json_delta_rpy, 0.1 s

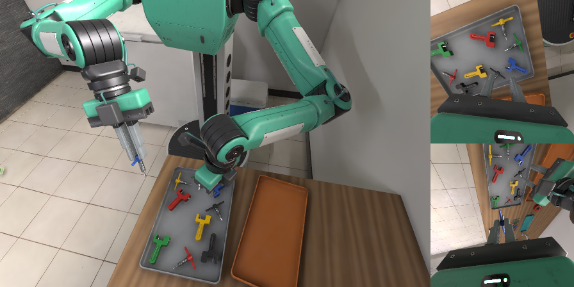R 680 169 1059, 31 33 -89, -37 91 21, 11. L 607 309 893, -2 -11 -99, -95 31 -2, 34. Camera 876 428 1408, -60 -26 -76, -38 93 -1

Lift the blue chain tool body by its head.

{"right": {"grip": 0.00}, "left": {"position": {"x": -3.3, "y": 1.5, "z": -1.8}, "rotation": {"roll": 1.0, "pitch": 0.0, "yaw": -3.4}}}
